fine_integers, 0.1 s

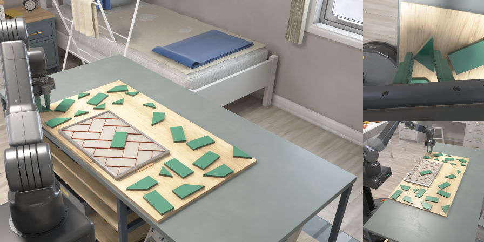R 386 583 49, 0 0 -100, 97 22 0, 33. Base. Camera -306 -950 970, 60 61 -52, 73 -68 3
38619,58258,4884,-19579,-24567,-15,3270,0,0,0

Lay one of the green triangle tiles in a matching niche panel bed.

39285,56386,6565,-20408,-23887,7,2945,-1,-2,0
